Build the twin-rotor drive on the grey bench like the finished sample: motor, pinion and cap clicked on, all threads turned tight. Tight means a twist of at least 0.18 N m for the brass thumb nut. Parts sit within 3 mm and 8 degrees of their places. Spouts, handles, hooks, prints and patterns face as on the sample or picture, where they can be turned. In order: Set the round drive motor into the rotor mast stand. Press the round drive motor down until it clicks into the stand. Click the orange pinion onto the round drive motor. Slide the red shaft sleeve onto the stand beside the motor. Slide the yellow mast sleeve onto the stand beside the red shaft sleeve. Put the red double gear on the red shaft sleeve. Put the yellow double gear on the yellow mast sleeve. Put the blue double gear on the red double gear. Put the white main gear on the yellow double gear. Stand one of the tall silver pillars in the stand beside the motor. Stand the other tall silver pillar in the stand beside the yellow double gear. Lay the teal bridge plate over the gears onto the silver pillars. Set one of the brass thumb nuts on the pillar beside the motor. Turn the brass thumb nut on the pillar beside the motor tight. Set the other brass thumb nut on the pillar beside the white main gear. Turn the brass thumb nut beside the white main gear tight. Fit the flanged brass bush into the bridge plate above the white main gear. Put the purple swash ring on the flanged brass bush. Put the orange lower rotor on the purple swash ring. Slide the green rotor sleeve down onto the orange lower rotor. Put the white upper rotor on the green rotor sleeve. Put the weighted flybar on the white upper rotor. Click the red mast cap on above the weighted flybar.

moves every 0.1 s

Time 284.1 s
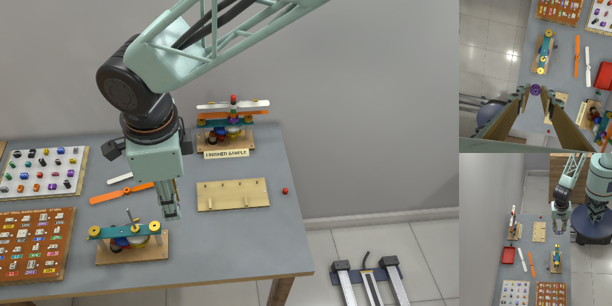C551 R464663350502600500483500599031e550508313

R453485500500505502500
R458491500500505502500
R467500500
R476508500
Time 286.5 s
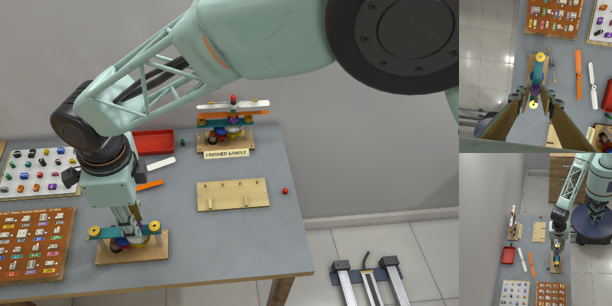C551 R443685349500600500489500599032e532531315

hold
hold
hold
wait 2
R500494500
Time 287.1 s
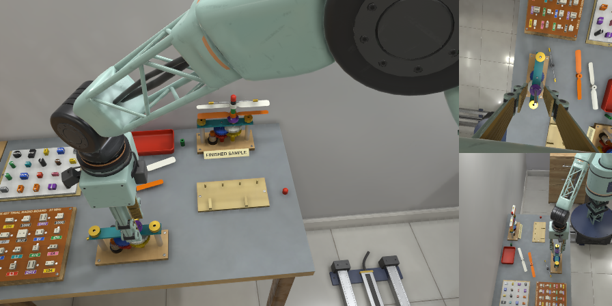C551 R443685349500600500489500599046e532531315

R499487500
R496479500
R490477499
R484484499
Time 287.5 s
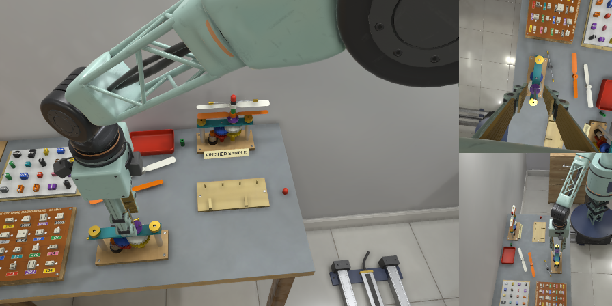C551 R441677349500600500489500599046e534528314

R480495502
R480507512500498500500
R482514523500496500488
R486521535500494501500
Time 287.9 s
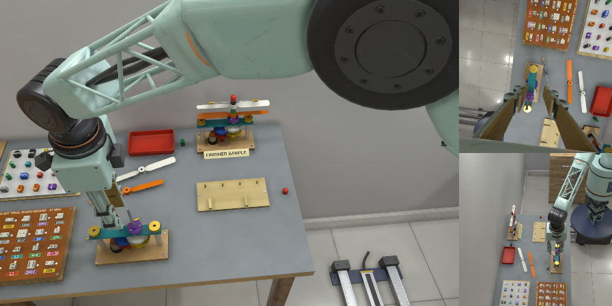C551 R433678354501600500486500599045e529537317

R488525543500493501500
R491526547500492501500
R492528548501492502500
R494529547501493502500
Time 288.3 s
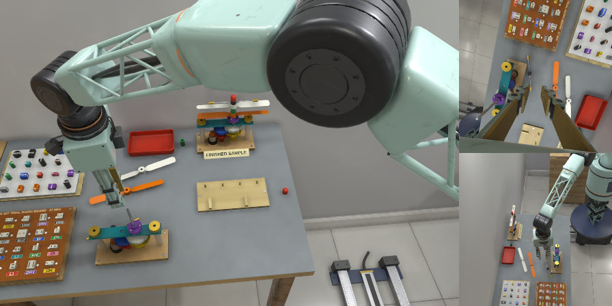C551 R428689373502600499475501597034e524555329

R495527545501493502500
R495527536501494502500
R497523526502496502500
R497516514
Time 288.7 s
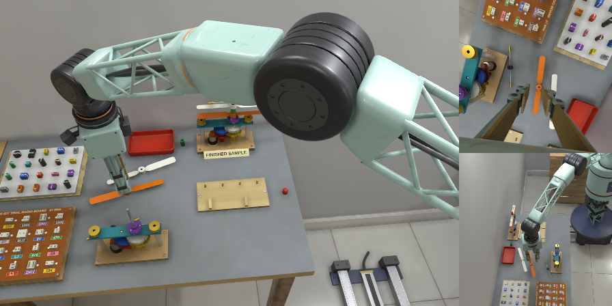C551 R426699389501600499467502594034e523572339

R499511506502499501500
R500504502
hold
hold
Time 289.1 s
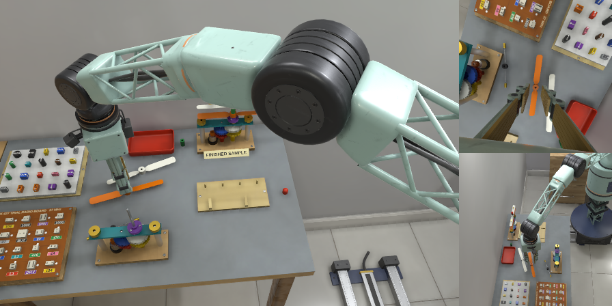C551 R426702390500600500466500594034e523573339

R500500500
R500501500
R500507500
R500514500
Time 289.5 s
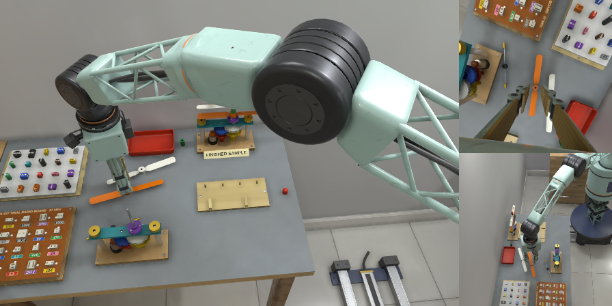C551 R426703390500600500466500594034e522574339

R500518500
R500517500
R499511500
R499506500
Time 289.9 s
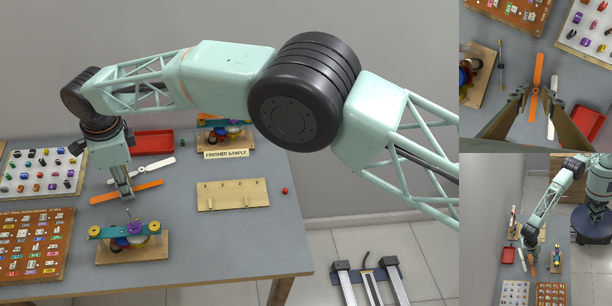C551 R425710390500600500466500594034e521578340

R500502500
hold
hold
R500500500500500500466
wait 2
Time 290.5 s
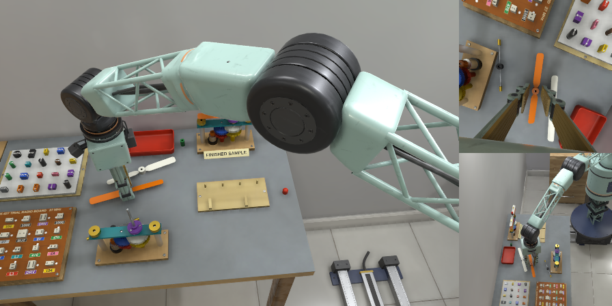C551 R425711390500600500466500594034e521579340

hold
hold
hold
hold
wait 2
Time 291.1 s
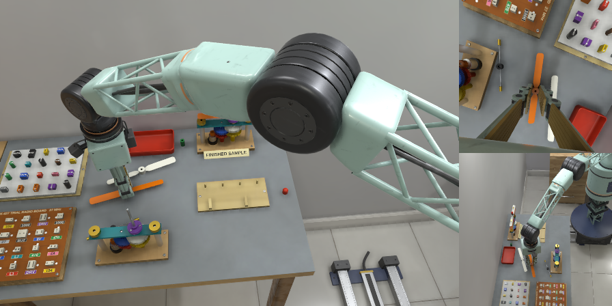C551 R425711390500600500466500594019e521579340

hold
hold
hold
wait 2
R500493500
